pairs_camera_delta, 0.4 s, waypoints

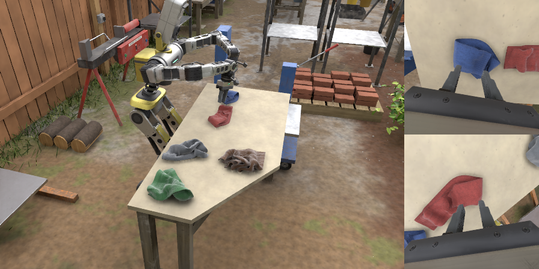R 116 -201 1910, -18 91 37, -62 18 -76, 30. L 192 -347 2168, -1 83 56, -41 50 -76, 45. Base. Camera 1803, 1 -83 -56

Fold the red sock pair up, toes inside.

R: position x=-52 y=+30 z=-152 rotation rx=+10.9 ry=+6.9 rz=-7.0 | L: position x=-20 y=+64 z=-57 rotation rx=-2.7 ry=-1.6 rz=+0.5
